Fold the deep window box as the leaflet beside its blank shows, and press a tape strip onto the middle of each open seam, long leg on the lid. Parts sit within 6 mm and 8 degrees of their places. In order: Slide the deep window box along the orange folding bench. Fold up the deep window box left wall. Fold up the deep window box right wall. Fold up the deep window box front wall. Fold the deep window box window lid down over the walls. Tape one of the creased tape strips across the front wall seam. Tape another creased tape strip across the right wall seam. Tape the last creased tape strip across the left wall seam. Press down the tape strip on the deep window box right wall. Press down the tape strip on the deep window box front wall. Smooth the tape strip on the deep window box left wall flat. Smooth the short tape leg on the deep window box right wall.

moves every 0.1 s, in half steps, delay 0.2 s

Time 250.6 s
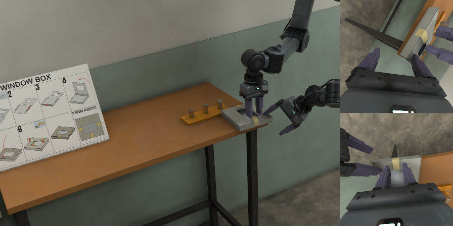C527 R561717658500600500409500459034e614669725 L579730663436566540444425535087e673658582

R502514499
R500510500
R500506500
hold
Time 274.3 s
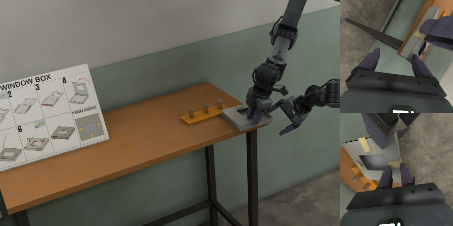C527 R559722656479594525535531412025e603666726 L580730663436566540444425535087e673658582

hold
hold
hold
R501500502
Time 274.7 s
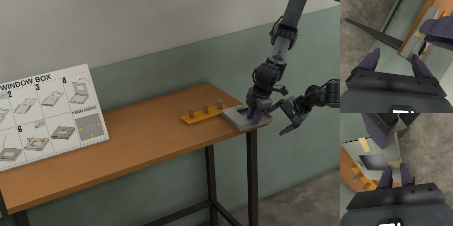C527 R559722656479594525535531412025e603666726 L580730663436566540444425535087e673658582

hold
R499502503
hold
hold
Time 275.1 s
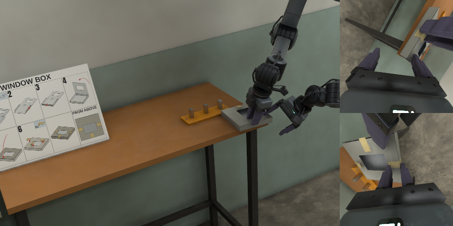C527 R559722656479595525535531412025e603666726 L580730663436566540444425535087e673658582

hold
hold
hold
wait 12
R500500500
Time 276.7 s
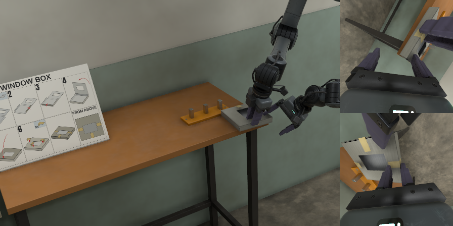C527 R559722656479595525535531411026e603666727 L580730663436566540444425535087e673658582

R502500499
R501500497
R503500497
R503500497
R503500497
hold
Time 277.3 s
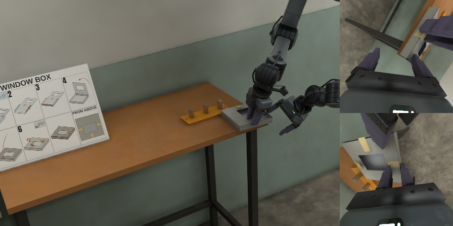C527 R559722655479594525535531412025e603666726 L580730663436566540444425535087e673658582

hold
hold
hold
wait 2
R502502499
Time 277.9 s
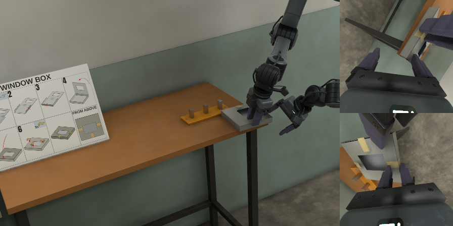C527 R559722655479594525535531412025e603666726 L580730663436566540444425535087e673658582

hold
R501500497
hold
R502502499
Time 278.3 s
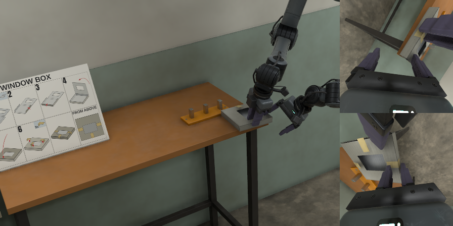C527 R559722655479594525535531412025e603666726 L580730663436566540444425535087e673658582

hold
hold
R501502502
hold
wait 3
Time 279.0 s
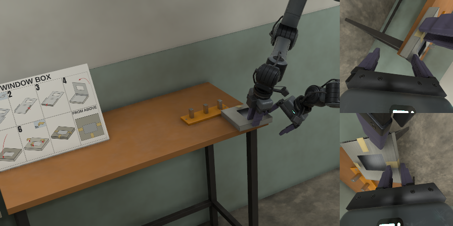C527 R559722655479594525535531412025e603666725 L580730663436566540444425535087e673658582

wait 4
R500500500
hold
R500498500
hold
R502496499
R502496499
hold
hold
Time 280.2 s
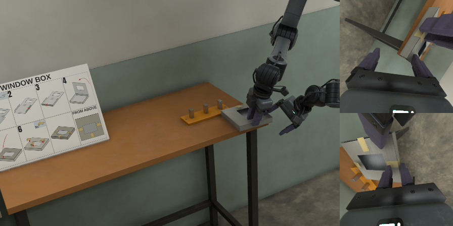C527 R559722655479594525535531412025e603666725 L580730663436566540444425535087e673658582

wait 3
R502492499
R502482499
R500476504497500499500
R497474512495500498500
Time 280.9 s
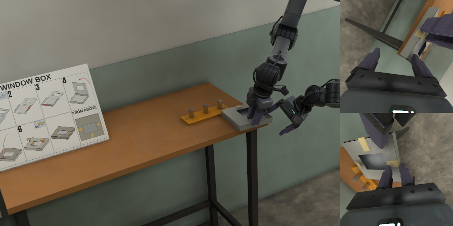C527 R559721655479594525535531412025e603666726 L580730663436566540444425535087e673658582

R493482527486500493500
R488492542478500490500
R486498552474500490500
R483498551474500490500
